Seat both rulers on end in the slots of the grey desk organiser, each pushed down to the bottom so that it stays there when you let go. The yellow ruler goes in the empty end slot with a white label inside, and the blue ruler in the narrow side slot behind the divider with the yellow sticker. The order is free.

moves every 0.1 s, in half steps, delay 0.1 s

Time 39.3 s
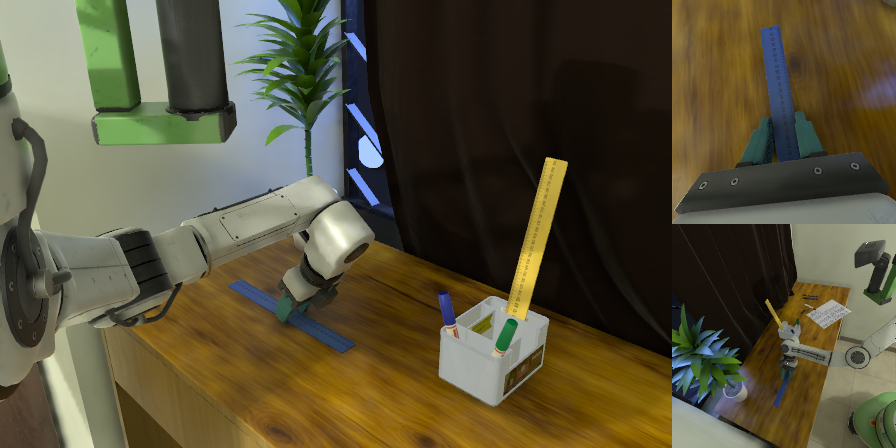C524 R477642479460581542572500569033e438581401

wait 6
R502482500
R506458499497500497500
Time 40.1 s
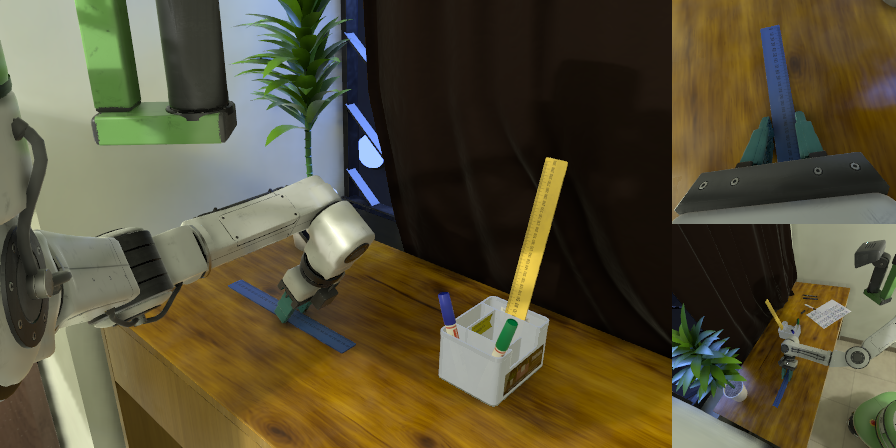C524 R478641479460581542572500569033e437580401

R517430496489498490500
R529414491482498484500
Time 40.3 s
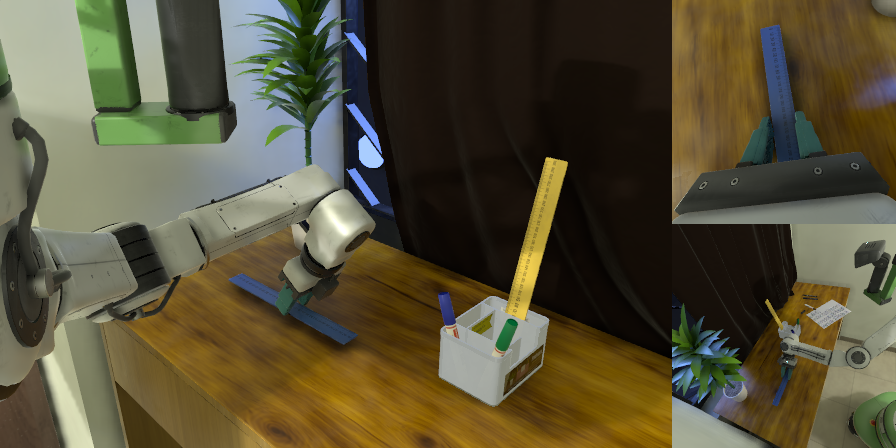C524 R479634478462584539572500570033e437577403

R542408485476498479500
R549410482475498475500
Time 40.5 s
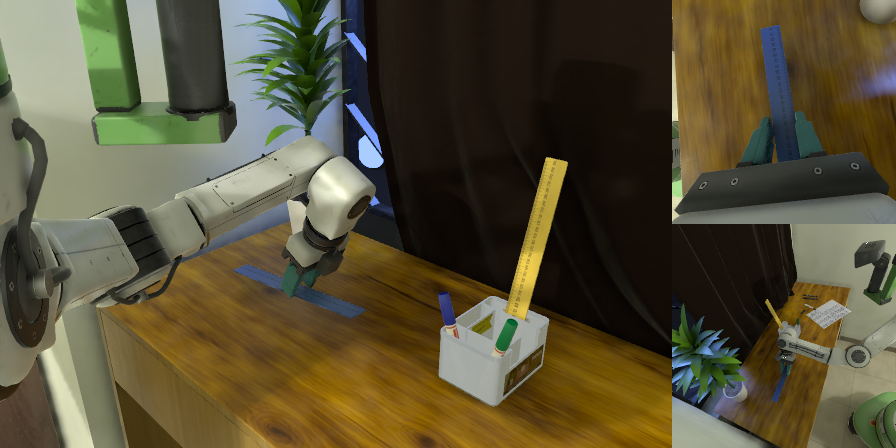C524 R483624477469590531571500570033e438573405

R558414477473496474500
R562416476470496472500
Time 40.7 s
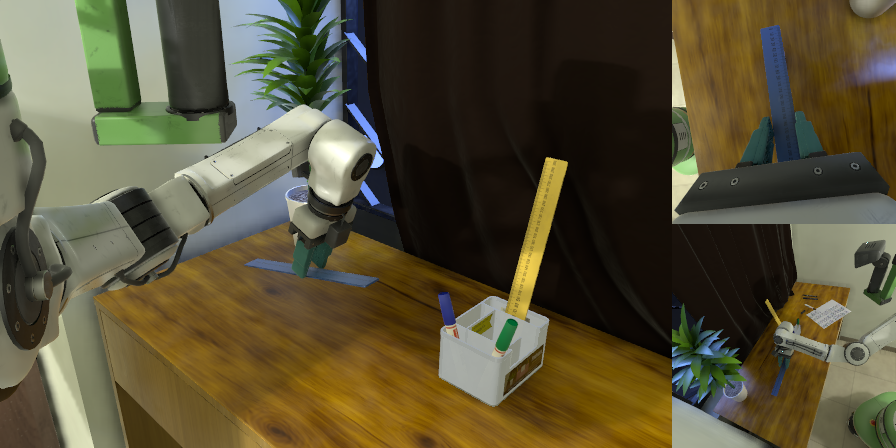C524 R490615475478595522570500571033e441568407

R567418473470496470500
R570422468469496468500
